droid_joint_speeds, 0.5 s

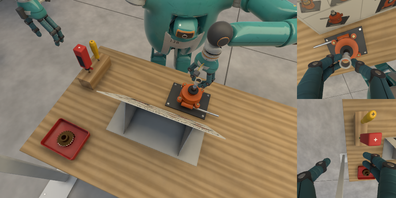R joints 117 129 -84 101 106 -106 -66, 279 -579 278, 1 0 -100, 44 90 1, 79, tips 0 -48 145, 12 48 146, -12 48 147. L joints 109 42 -70 105 -82 94 -48, 418 15 166, 0 1 -100, -71 -71 -1, 19, tips 0 18 145, 12 -18 146, -12 -18 146. Torso joints 444. Base. Camera 822 -228 727, -50 5 -87, 4 100 3

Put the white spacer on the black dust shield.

[0.00, 0.00, 0.00, 0.00, 0.00, 0.00, 0.00, 0.37, 0.000, 0.000, 0.000, 0.000, 0.000, 0.000, 0.000, 0.000, 0.000, -0.03, -0.03, -0.02, 0.01, -0.05, -0.04, 0.01, 0.97, 0.000, 0.000, 0.000, 0.000, 0.000, 0.000, 0.000, 0.000, 0.000, 0.000, 0.000, 0.000, 0.000]
